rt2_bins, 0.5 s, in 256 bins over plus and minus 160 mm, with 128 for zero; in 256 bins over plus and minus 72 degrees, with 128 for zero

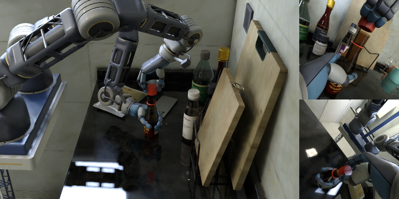R 630 14 202, 0 0 -100, -100 -9 0, 26, tips 13 19 105, 18 56 106, 3 57 105, -10 51 102. L 639 -13 74, 31 -93 -20, -95 -31 -2, 13, tips 12 -26 102, 17 -56 104, 4 -48 104, -10 -54 101. Camera 654 -1010 807, -2 84 -54, 100 3 1

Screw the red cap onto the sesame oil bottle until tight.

0 128 125 121 128 128 129 221 128 128 128 128 128 128 128 128 128 128 128 128 128 126 128 127 128 128 255 128 128 128 128 128 128 128 128 128 128 128 128
